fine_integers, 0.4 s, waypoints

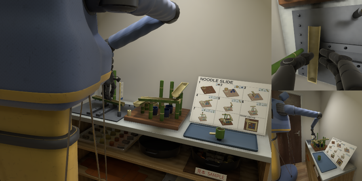R 753 30 895, 27 2 -96, -94 21 -26, 17, tips 0 -20 177, 15 19 178, -15 19 178. Base. Camera -751 -499 1341, 94 22 -24, 23 -97 3
75268,3020,89506,-18251,22627,-2214,1679,0,-2029,17685,1517,1884,17806,-1517,1916,17841,0,0,0

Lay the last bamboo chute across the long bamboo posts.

75283,2936,86267,-18247,22625,-2218,1653,0,-2057,17695,1517,1802,17762,-1517,1907,17845,0,1,-3
